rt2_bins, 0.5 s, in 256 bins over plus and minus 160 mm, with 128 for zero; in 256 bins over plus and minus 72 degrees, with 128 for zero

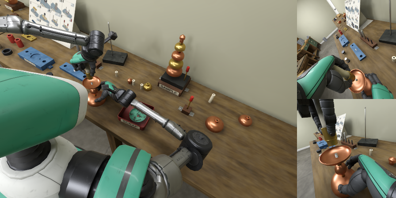R 458 110 40, -19 72 -66, 93 34 10, 57, tips 15 11 125, 23 83 125, 6 83 125, -10 40 66, -21 39 59. L 458 123 189, 0 0 -100, -29 -96 0, 20, tips 15 -29 124, 23 -64 125, 6 -64 126, -10 -43 56, -22 -42 51. Base. Camera -11 -249 717, 61 12 -79, 27 -96 6

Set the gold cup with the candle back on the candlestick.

0 127 128 120 128 128 128 102 127 128 128 128 128 128 128 128 128 128 128 128 128 128 128 128 128 128 128 128 128 240 128 128 128 128 128 128 128 128 128 128 128 128 128 128 128 128 128 128
